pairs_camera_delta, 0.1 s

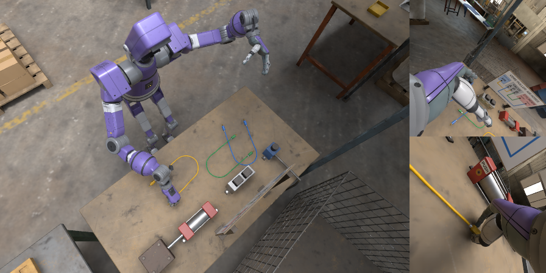R -186 360 1348, -28 61 75, 75 62 -22, 10, tips 15 29 124, 16 64 125, 6 43 74, -10 40 66. L 236 -323 1128, -33 94 6, -91 -30 -29, 96, tips 15 12 123, 21 -106 124, 4 -106 125, -13 -107 122. Base. Camera 1404, 6 -40 -92

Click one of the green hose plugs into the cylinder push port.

R: position x=-1 y=+1 z=+2 rotation rx=+0.1 ry=-0.1 rz=+0.1 grip=+8 thumb thumb_x=+0 thumb_y=-4 thumb_z=+1 index index_x=-2 index_y=+6 index_z=+1 middle middle_x=+0 middle_y=+0 middle_z=+0 ring ring_x=+0 ring_y=+0 ring_z=+0 | L: position x=+0 y=+1 z=+0
